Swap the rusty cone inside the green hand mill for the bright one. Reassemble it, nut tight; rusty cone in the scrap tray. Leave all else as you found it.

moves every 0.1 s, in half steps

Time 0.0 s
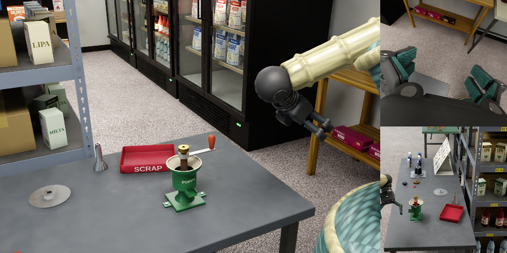C524 R579608488558566548556511418112e657525463

R500500500500500500460
R490494499503504505460
R476484499507512511460
R454478496511522520460
R434482495518530529476e453478492
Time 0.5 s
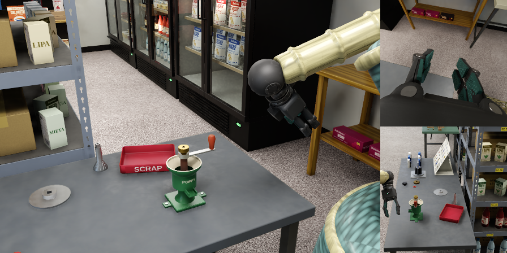C524 R573605488556569546544522413052e654523462

R418486497525544540500e441474492
R410490496529558550500e435472487
R410492496533570557500e440472482
R416496495532576559500e448474479
R424498496531582557500e457476478
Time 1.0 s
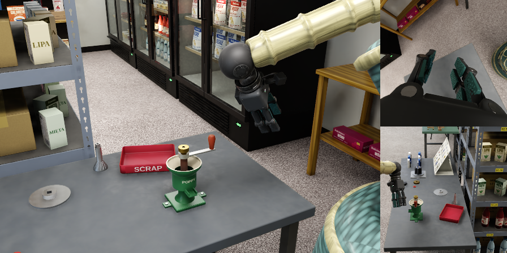C524 R550603487545582536471552419047e637515458

R432498497529584556500e463478475
R436500497525586554500e467478473
R438500496521588551500e468478471
R438500496518590547500e466480471
R438502496516592545500e464480471
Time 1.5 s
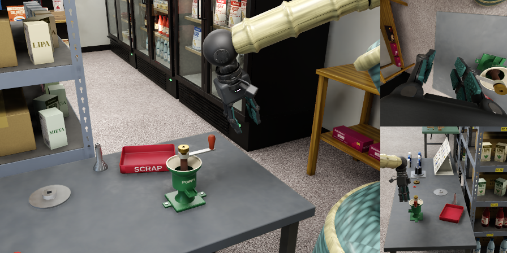C524 R532603486530592524407534484047e626509450

R438502496512594542500e460480468
R436502495509596540500e458482468
R432504497505598537500e452484469
R426506496503598535500e444486468
R418510495500598530500e433490471
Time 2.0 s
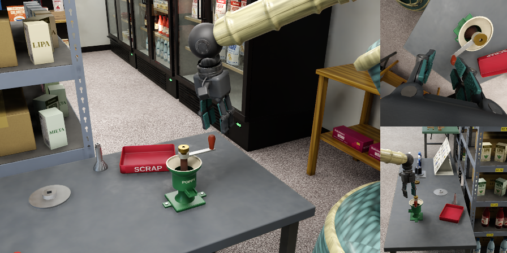C524 R514604486513599510426503568047e613504442

R410514496496594526500e423496475
R410520496495582522500e424500482
R420524497494564517500
R442526498494546511500
R464530499497532508500
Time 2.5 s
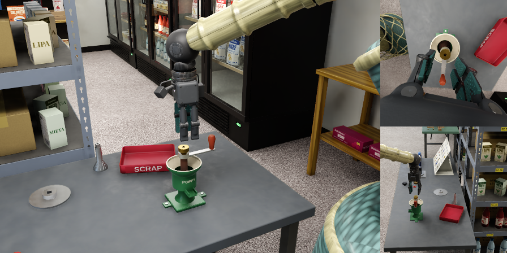C524 R494610485502600501480500598047e593505438

R480524497497518506500
hold
hold
hold
R500502500502500500500
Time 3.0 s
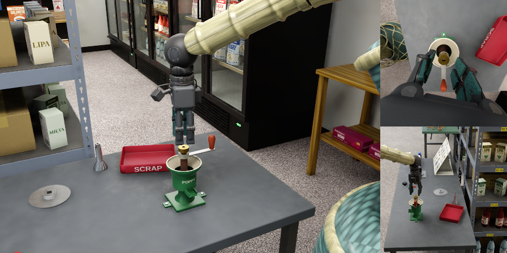C524 R492612485500600500485500599047e591506438

R500520500
R500536498e491506509
R500540500e490508513
R500534500e491506509
R502520498e493504505
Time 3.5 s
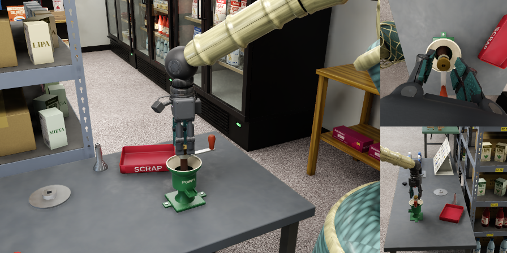C524 R492621485500600500485500599047e588507439

R500506498e498502502
hold
hold
R500498500500500500460
R500500500500500500460
R500500500502500500460
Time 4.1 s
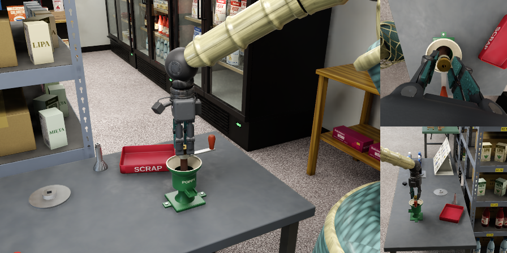C524 R492621485500600500485500599027e588507439

R500500498500500500473
hold
hold
R500500498500496500500
R500500498500488500500
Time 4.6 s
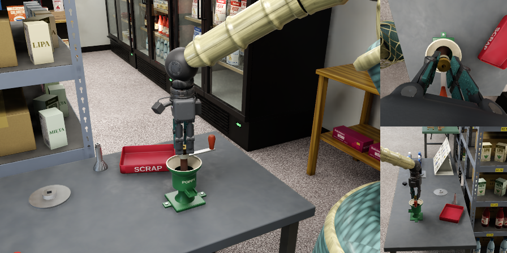C524 R492621485500600500483500599026e588507440

R500500498500464500500e518510529
R500500498500424498500
R500500498500396500500e548534579
R500500500498388500500
R500500500498388500500e547548587
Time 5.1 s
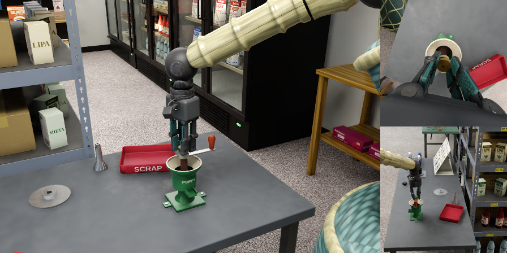C524 R492621485500600501424499565025e597513453

R500500500498388500500
R500500498498386500500e538554578
R500500498498386500500
R500500498498386500500e527558568
R500500498498388500500
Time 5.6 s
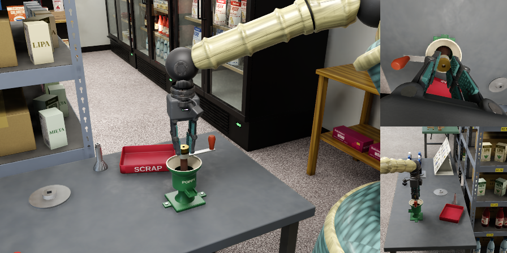C524 R492621485499600501406499467025e606526472

R500500500498388500500e518558559
R500500498498388498500e515558556
R500500498498388498500
R500500498498388500500e510554546
R500500498498386500500
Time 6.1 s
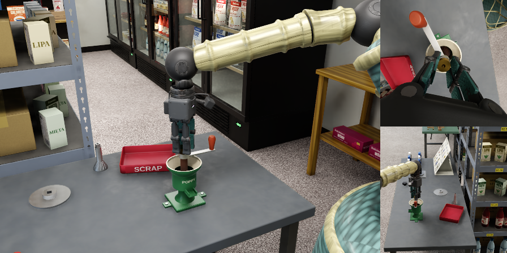C524 R492621485500600500481500402025e610540486

R500500498498386500500e507552539
R500500498498388500500
R500500498498388500500e502548533
R500500498498390500500
R500500498498392500500e500546526
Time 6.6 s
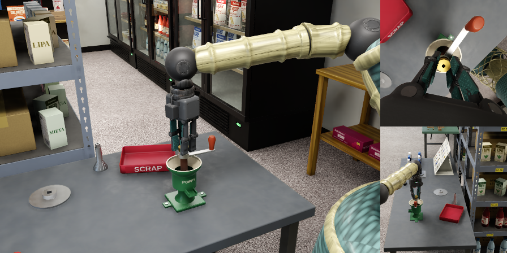C524 R492621485500600500575500434025e611552494

R500500498500392498500
R500500498500392498500e497542524
R500500498498394498500
R500500500498394498500e495538520
R500500498500394498500
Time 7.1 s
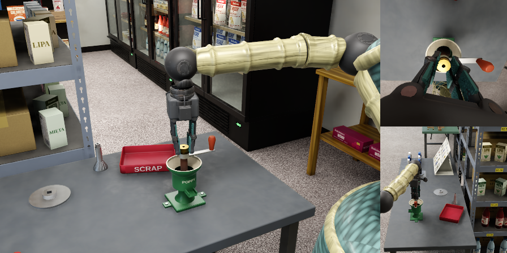C524 R492621485500600500596500527025e611563500

R500500498500394498500e496534516
R500500498500396498500
R500500500500404498500e496530514
R500500500500420498500
R500500500500454498500
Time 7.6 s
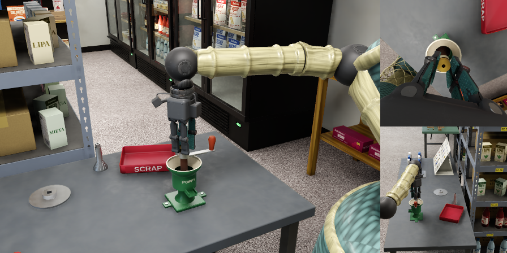C524 R492621485500600500539500592025e610571504

hold
R500500500500498500500
hold
hold
R500500500500508500516
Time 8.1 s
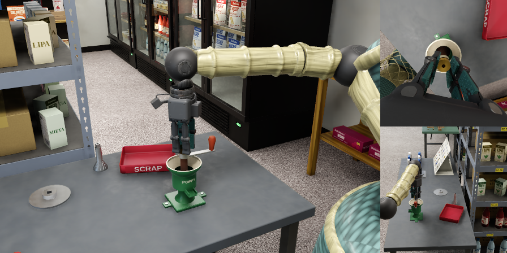C524 R492621485500600500533500594025e610571504

R500500500500522500500
R500500498500556500500e501488494
R500500498500588500500
R500500498500602500500e502472488
R500496500500606500500
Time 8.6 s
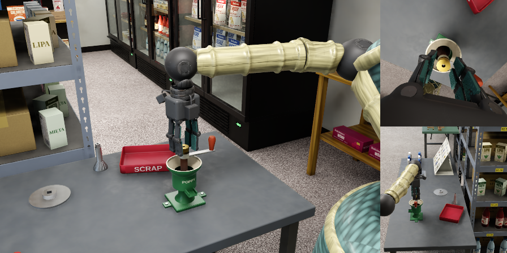C524 R492621485500600500585500553041e610566502

R500500500500606500500e502468484
R500498500500606500500
R498500498500608500500e500466482
R500498498500608500500
R500500498500608500500e501464480
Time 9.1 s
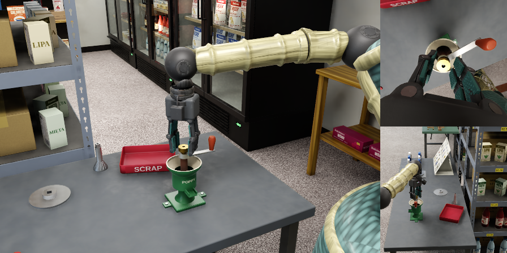C524 R492621485500600499590499457041e611557497

R500498500500610500500e501464478
R500498500500610500500e499462476
R498498500502612500500
R500498498500612500500e496454469
R500498498500612500500e496458471
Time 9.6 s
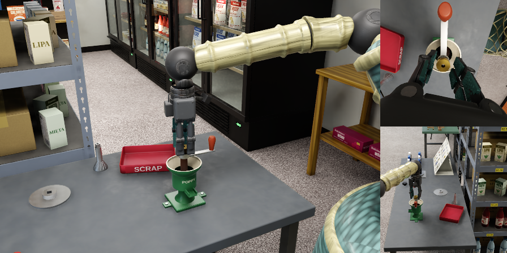C524 R492621484500600499509499400041e611545489

R500500500500612500500
R500500500500612500500e491452460
R498498498500612500500e492454458
R500498500500610500500
R500498500502610500500e484448451
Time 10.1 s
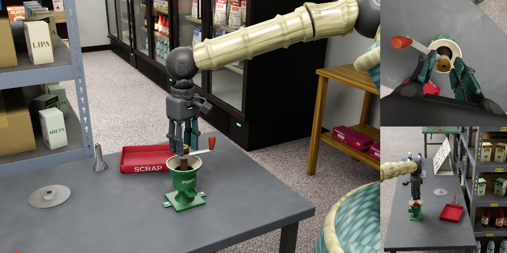C524 R492621485499600499419499442041e608533479

R500498498502612500500
R500500500500612500500e478448442
R500500500500612500500e474452440
R498500500500612500500
R498498498500612500500e465450429
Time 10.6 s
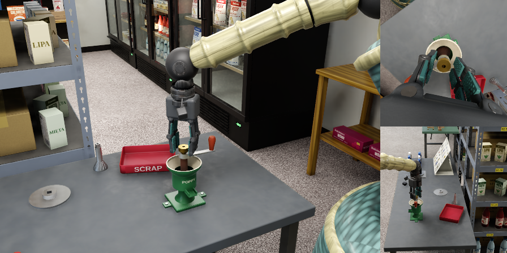C524 R492621485499600500409499541041e602519463

R500498498502612500500
R500498500502610500500e460458424
R500498500500602500500
R500500500500592500500e461474434
R500500500500564500500
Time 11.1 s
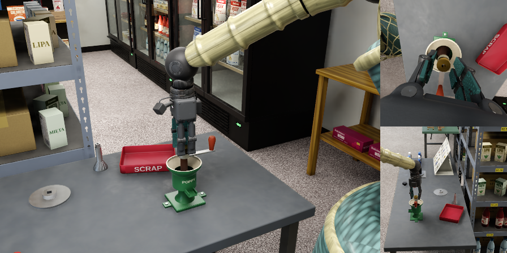C524 R492621485500600500479500598041e591509443

R500500498500528500500
hold
R500500500
hold
hold
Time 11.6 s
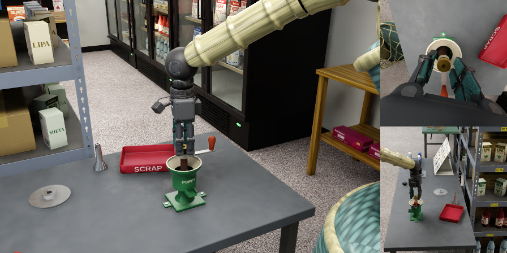C524 R492621485500600500485500599041e589508441

R500500500500492500460
R500500500500478500500
R500500500500442500500e528516544
R500500498500408500500e543528570
R500500498500390500500e548538581
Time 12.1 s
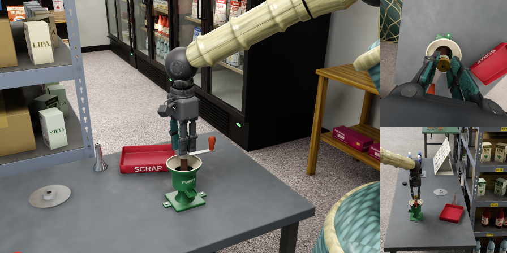C524 R492621485500600501439499579027e594511449

R500500498500388500500
R500500498498388500500e542550580
R500500498498388500500
R500498498498388500500e532556573
R500498498498388500500
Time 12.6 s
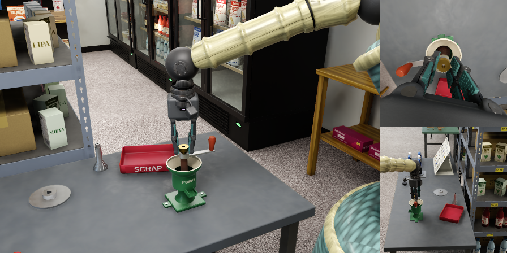C524 R492621485499600501401499487027e605523469

R500498498498388500500e521558565
R498498498498388498500
R498498498498388498500e513556554
R498498498498388500500
R500498498498388500500e510554546
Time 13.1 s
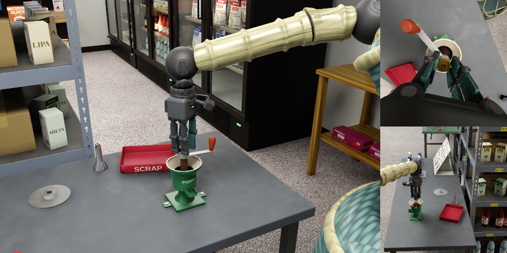C524 R492621485500600500461500408027e609537483

R500498498500388500500
R500498498498388500500e505550537
R498498498498388500500e501552536
R498498498500388500500
R498498498500388500500e500544528
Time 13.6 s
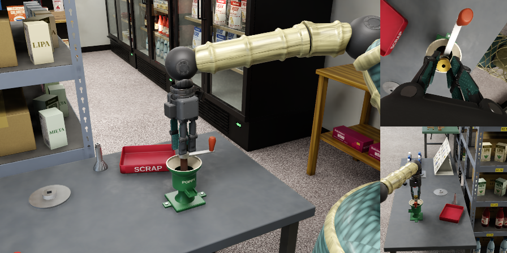C524 R492621485500600500560500420027e611550493

R498498498500390498500
R500498498500392498500e497542524
R498498498500394498500
R498498498498394498500e495536520
R498498498498394498500
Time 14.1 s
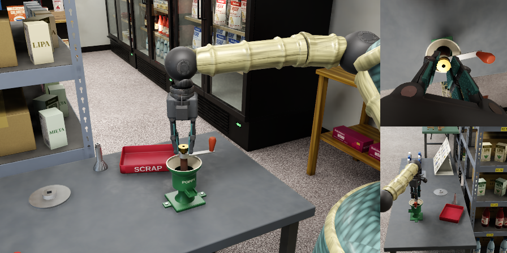C524 R492621485500600500600500507027e611561499

R498498498500392498500e496536518
R498498498500392498500
R498498498500394498500e494534515
R498498498500400498500
R498498498500410498500e494526511
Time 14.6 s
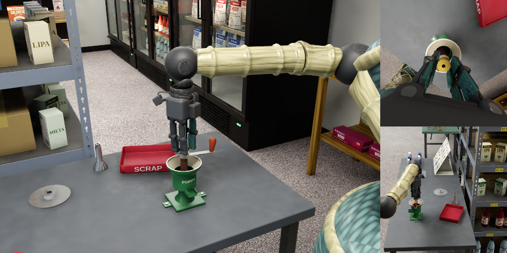C524 R492620485500600500551500586027e610570503

R498498498500436498500
hold
R498500498500494500500
hold
R498500498500500500513
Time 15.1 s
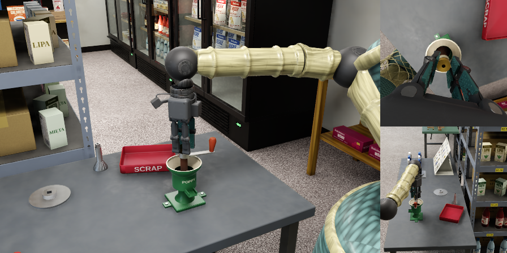C524 R492620485500600500533500594027e610572504

R498500498500506500500
R498500498500514500500
R500500498500540500500
R500498500500576500500e501482492
R500498500500600500500
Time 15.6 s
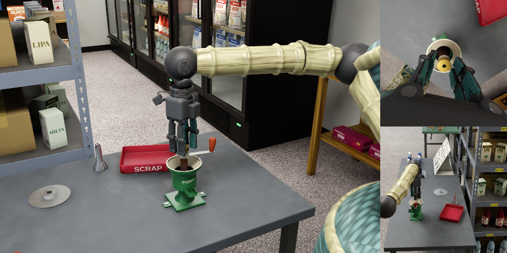C524 R492620484500600500568500574040e610569503

R500500500500606500500e502468486
R500498498500606500500
R500500498500606500500e502468484
R500500500500606500500
R498500500500606500500e500466482
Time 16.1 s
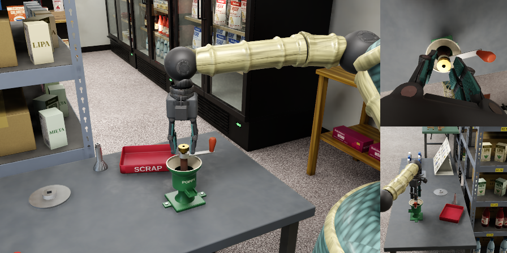C524 R492621485501600499599499484040e611560499

R498498498500606500500
R500498498500606500500e501464480
R500498500500608500500
R500500500500610500500e499462476
R498498498502610500500
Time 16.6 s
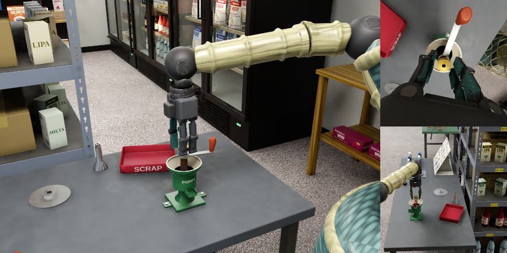C524 R492621484500600499539499408040e611550493

R500500498500610500500e498456469
R500498500500612500500e496458469
R500500500500612500500
R500498498500612500500e491452460
R500498498500612500500
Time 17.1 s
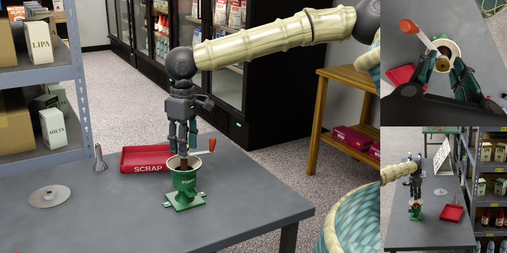C524 R492621484499600499440499420040e609538483

R500500500502612500500e486450454
R500500500502612500500
R498498500500612500500e481448447
R498498500500612500500
R500500500500610500500e474450438
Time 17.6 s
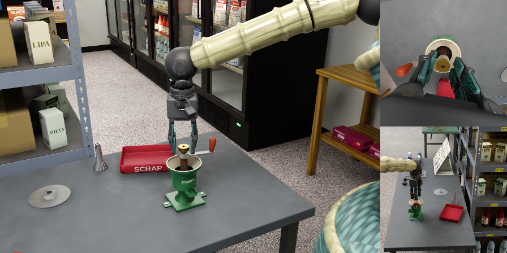C524 R492621485500600500401500511040e604523469

R500498498500610500500e472454436
R500498498502612500500e469454431
R500500500502612500500
R500500498500608500500e458458424
R500498500500598500500
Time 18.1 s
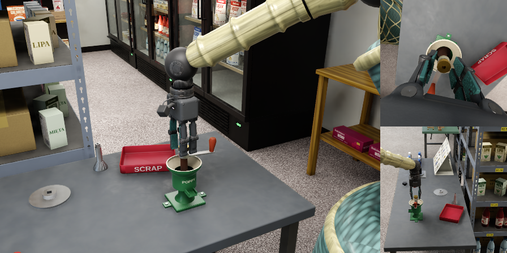C524 R492621484500600500457500591040e595511450

R500498500500580500500e465476443
R498498500502544500500
R500500500502514500500
hold
hold
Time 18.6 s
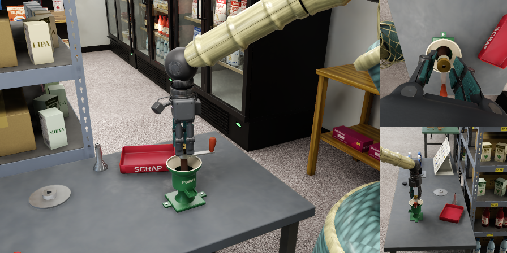C524 R492621485500600501485499599040e590508442

R500500498500492500460
R500500500500478500500
R500500500500442500500e528520548
R498500498498408500500
R498500498498390500500e545542583
